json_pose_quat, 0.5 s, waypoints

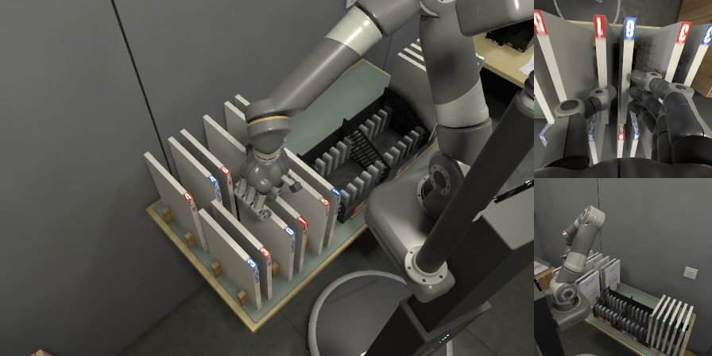R 268 385 343, -2 5 -100, -30 95 5, 22, tips 0 -24 175, 30 21 178, 0 21 178, -30 21 178. Base. Camera -269 612 1261, 53 -23 -82, -42 -91 -2
{"arm": {"position": [0.268, 0.385, 0.343], "rotation": [0.007, 0.154, -0.988, -0.025], "gripper": 0.022, "thumb": [0.000, -0.024, 0.175], "index": [0.030, 0.021, 0.178], "middle": [0.000, 0.021, 0.178], "ring": [-0.030, 0.021, 0.178]}, "base": [0.000, 0.000, 0.000]}

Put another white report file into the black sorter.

{"arm": {"position": [0.266, 0.392, 0.340], "rotation": [0.005, 0.155, -0.988, -0.029], "ring": [-0.030, 0.021, 0.177]}}
